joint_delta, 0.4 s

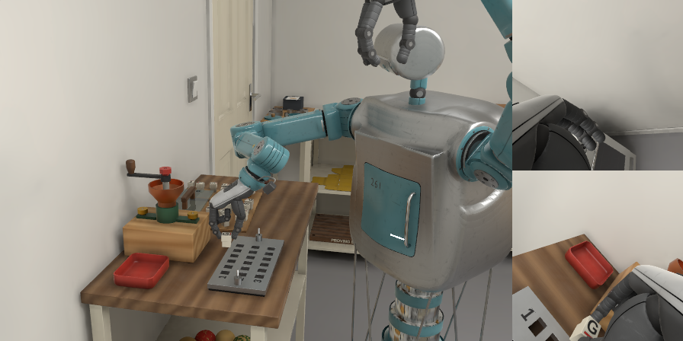R joints 84 31 -80 112 44 -108 102, 514 -144 950, -1 0 -100, 86 -51 -1, 10, tips 15 29 124, 15 63 125, 7 45 63. L joints 147 41 -74 70 -90 115 -150, 451 300 1406, 0 0 -100, -100 0 0, 45, tips 15 -17 124, 21 -77 125, 4 -77 125. Torso joints 280. Base. Camera 985 899 1471, -45 -84 -30, -89 47 1

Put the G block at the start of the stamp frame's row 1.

R533392394359521536623490t501512497i501489497m500500500 L499500500500500500501501t500500500i500500500m500500500 B500500500
